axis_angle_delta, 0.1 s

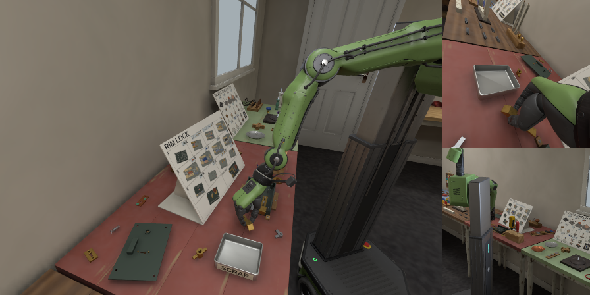R 42 -690 39, 5 8 -100, 12 -99 -7, 5, tips 17 33 124, 16 60 126, 7 45 63, -10 43 55. Base. Camera 483 -925 550, -85 26 -45, 28 96 3

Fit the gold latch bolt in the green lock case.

position: 0.0 0.0 0.8; gripper: 0.0; thumb: 0.1 1.8 -0.6; index: 0.3 -1.8 -0.7; middle: 0.0 0.0 0.1; ring: 0.0 0.0 0.0
base: 0.0 0.0 0.0
